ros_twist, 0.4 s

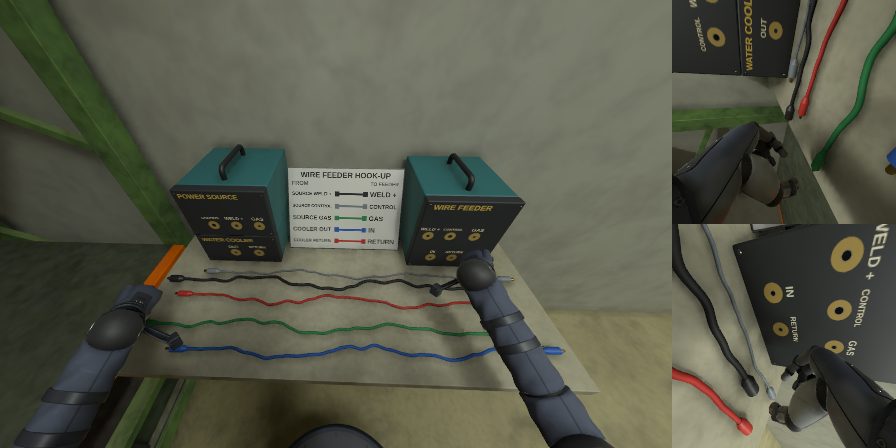R 523 -434 75, -2 -70 -71, 100 -3 0, 21, tips 15 22 124, 15 72 125, 6 43 75, -10 40 67, -21 39 60. L 416 518 72, 4 70 -71, -100 5 0, 19, tips 15 -23 124, 16 -71 125, 6 -43 74, -10 -40 66, -21 -39 60. Base. Head 0 42. Camera 134 0 636, 74 0 -67, 0 -100 0

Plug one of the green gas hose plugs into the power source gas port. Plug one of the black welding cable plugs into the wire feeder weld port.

right_twist: {linear: {x: -0.003, y: -0.008, z: -0.089}, angular: {x: 0.00, y: -0.02, z: -0.04}}
right_gripper: {position: 0.023}
right_thumb: {thumb_x: 0.000, thumb_y: 0.000, thumb_z: 0.000}
right_index: {index_x: 0.000, index_y: 0.000, index_z: 0.000}
right_middle: {middle_x: 0.000, middle_y: 0.000, middle_z: 0.000}
right_ring: {ring_x: 0.000, ring_y: 0.000, ring_z: 0.000}
right_little: {little_x: 0.000, little_y: 0.000, little_z: 0.000}
left_twist: {linear: {x: -0.004, y: 0.000, z: -0.089}, angular: {x: 0.00, y: 0.00, z: 0.05}}
left_gripper: {position: 0.018}
left_thumb: {thumb_x: 0.000, thumb_y: 0.010, thumb_z: 0.003}
left_index: {index_x: -0.002, index_y: -0.008, index_z: 0.003}
left_middle: {middle_x: 0.000, middle_y: 0.001, middle_z: 0.001}
left_ring: {ring_x: 0.000, ring_y: 0.000, ring_z: 0.000}
left_little: {little_x: -0.001, little_y: 0.000, little_z: 0.000}
cmd_vel: {linear: {x: 0.000, y: 0.000}, angular: {z: 0.000}}
head: {pan: 0.00, tilt: 0.00}
